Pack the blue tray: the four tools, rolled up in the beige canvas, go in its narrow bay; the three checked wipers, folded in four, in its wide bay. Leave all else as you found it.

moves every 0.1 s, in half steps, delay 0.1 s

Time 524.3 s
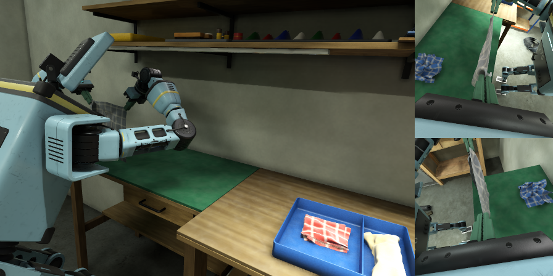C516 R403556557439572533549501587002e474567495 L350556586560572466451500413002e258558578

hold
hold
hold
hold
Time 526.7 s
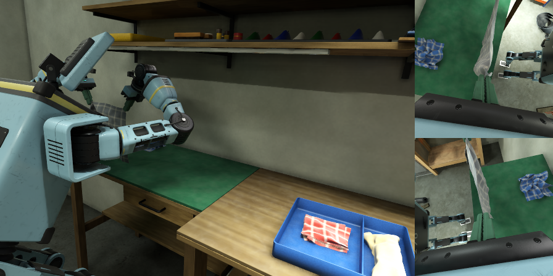C516 R402557556450582527549500587002e471561498 L350557585537590479452500412002e267551581

R498502496496500491500 L497502499510500518500
R499502498497500493500 L497500497508500514500
R497502499498500494500 L499502498507500512500
R499502498498500496500 L499500498504500509500e508484499
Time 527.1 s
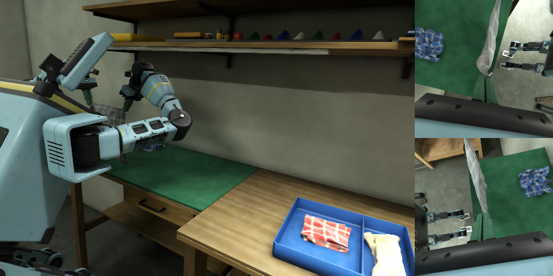C516 R402558555455586525548499587002e470559499 L349558584526596486452500412002e271547582

L500500500
hold
hold
hold
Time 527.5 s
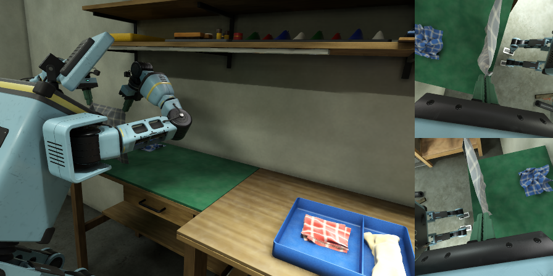C516 R402558555456586525548499587002e470558499 L349558584524596486452500412002e271546582

hold
hold
hold
hold
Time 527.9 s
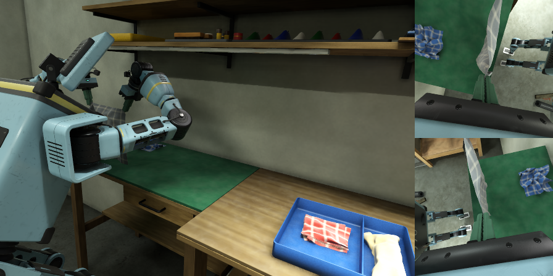C516 R402558555456586525548499588002e470558499 L349558584524596486452500412002e271546582

hold
hold
hold
hold
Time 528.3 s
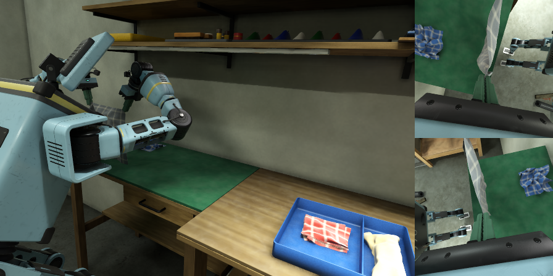C516 R402558555456586525548499588002e470558499 L349558584524596486452500412002e271546582

hold
hold
hold
hold
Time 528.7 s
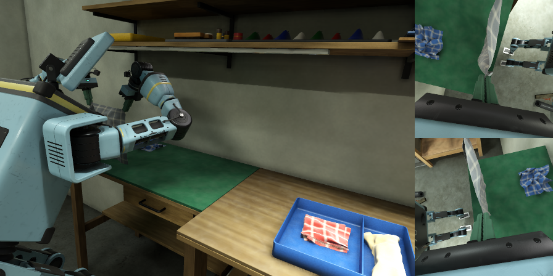C516 R402558555456586525548499588002e470558499 L349558584524596486452500412002e271546582

hold
hold
hold
hold
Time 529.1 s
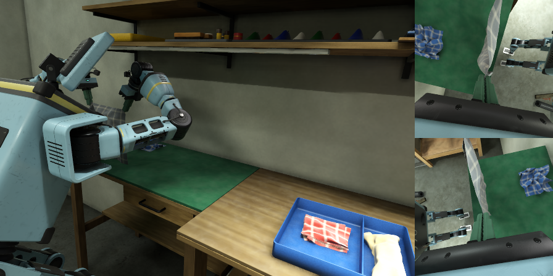C516 R402558555456586525548499588002e470558499 L349558584524596486452500412002e271546582

hold
hold
hold
R501502502497500499500 L501502502
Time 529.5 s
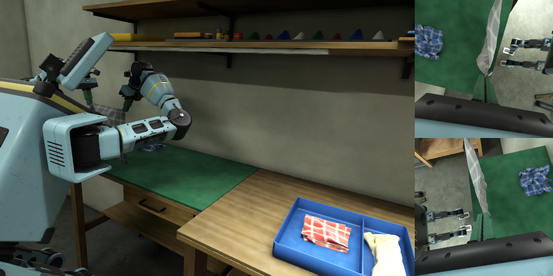C516 R402558555456586525548499588002e470558499 L349558584524596486452500412002e271546582

R506514508497500497500 L504514509
R512528519495500493500 L508528518500502500500
R519540529494502492500 L515540531
R522544536496502491500 L520548537
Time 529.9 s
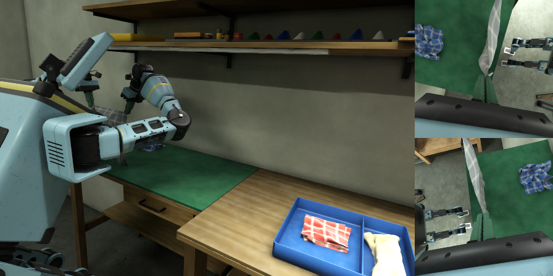C516 R404563559460589522549500587002e469560501 L351563588524596486451500413002e272549583

R523546540497500493500 L522548541
R524546542 L522546543
R525546544499500498500 L523544545501500497500
R525544544 L526544546
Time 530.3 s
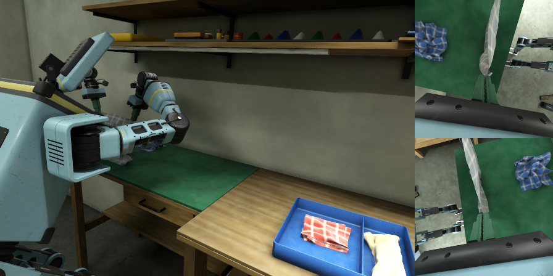C516 R409574568462590520548501588002e467564503 L356574598525596486451500413002e276554585

R525544544 L524544546e520512507
R526544546499502498500 L525544544499500498500
R525542544 L524542542
R525544544501500497500 L523544545
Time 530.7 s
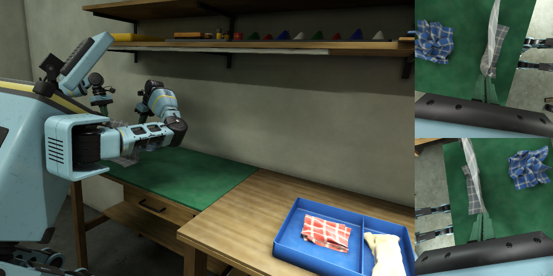C516 R415583578463591519549501587002e465568505 L362584608526596485451500413002e282557586

R525542544 L525542544
R523540540499500498500e486504513 L523540540501498497500
R521536535 L519536535
R517528530 L515530531
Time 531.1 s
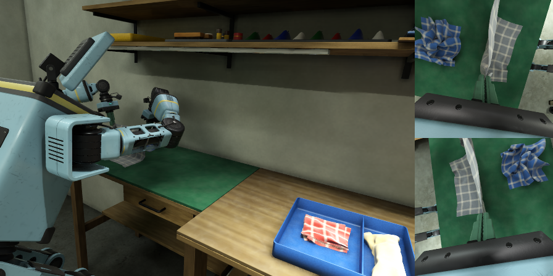C516 R420592587464591519548501588002e462570508 L367592617527595485451500413002e288561588

R511522521 L512520523500500500500
R509516516 L509516516
R506508508
L501502502
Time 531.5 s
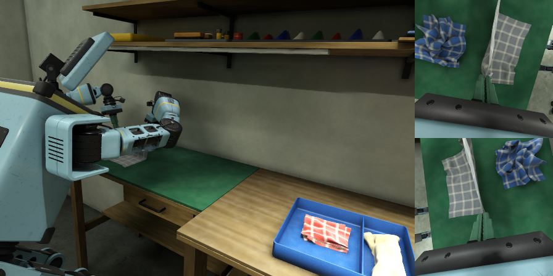C516 R422596591464591519548501587002e460571509 L369596620527595485451500413002e291563588

hold
hold
hold
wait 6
R490506487502502495500 L493506490501502497500
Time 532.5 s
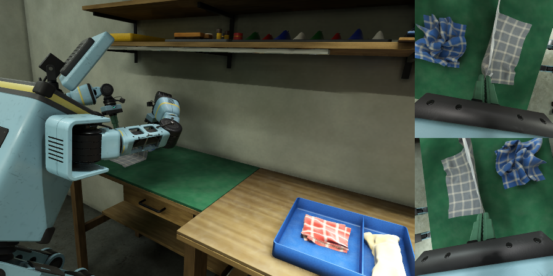C516 R422596591464591519549501587002e460571509 L369596620527595485451500413002e291562588

R479514472503504492500 L484514478504504494500
R474518463502506490500 L478518473506504493500e448510494
R469520459504506490500 L476520469506506493500e447506492
R469526457503506488500e519510479 L474524465506506493500e446514490
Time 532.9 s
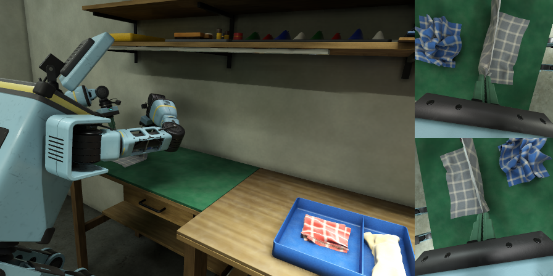C516 R417600583472593524552494585002e464575505 L365600615531594488448506415002e281565587

R469526459504506490500 L474526465506504493500
R470530460505504491500 L473530468506504493500
R471536462506502493500 L473534468508502494500
R472536464508500494500 L475534467508500494500
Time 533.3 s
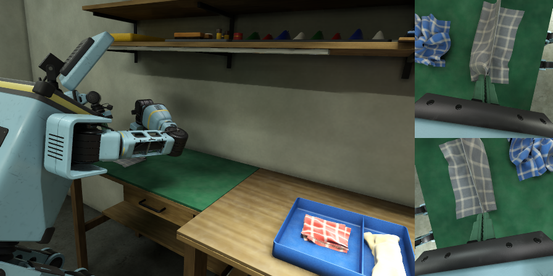C516 R410606575480594528554487583002e468578501 L359606607535593493447514417002e269569583

R473536466509498496500 L474538465508502492500
R474540465509498496500 L473540466508502492500
R475542467509500496500 L473540468506500493500
R476542469509500496500 L476542469506500493500
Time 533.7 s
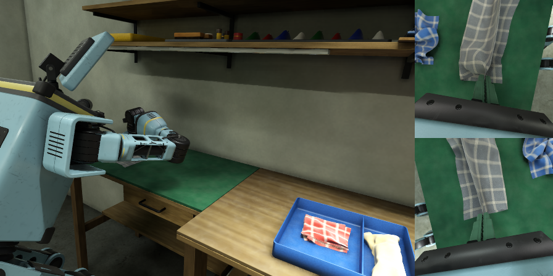C516 R404615567483592535553479582002e470584497 L353615600540592498447521418002e258573578

R477542471509500496500 L479544470508500492500
R481538475509500496500 L483540475508500492500
R487536479509498496500 L487534479506502493500
R491530484507498497500e504514490 L489528483505502496500
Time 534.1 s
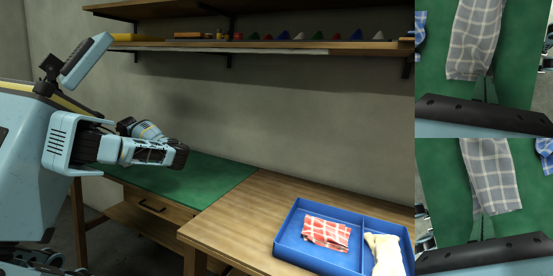C516 R400624561485590542552471580002e470590494 L349624594545589503448529420002e250575573

R493522490504500498500e504506494 L493520488503500497500
R495510493502500499500 L498510494
hold
hold
